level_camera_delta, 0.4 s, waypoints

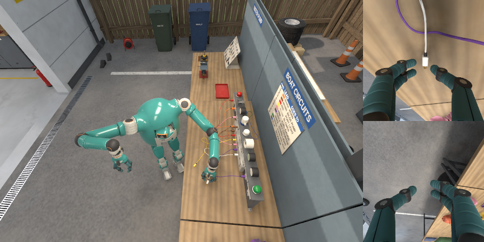R -445 1042 437, 2 97 -23, 99 2 14, 28, tips 0 -23 145, 12 22 147, -12 22 147. L 118 1345 463, -13 98 -16, 88 4 -47, 28, tips 0 23 145, 12 -22 147, -12 -22 146. Base. Camera 2197, -5 78 62, 100 7 0

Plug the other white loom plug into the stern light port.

Rt500501500i500500500m500500500 L501521499500498500486t500494499i500505499m500504499 B500500500
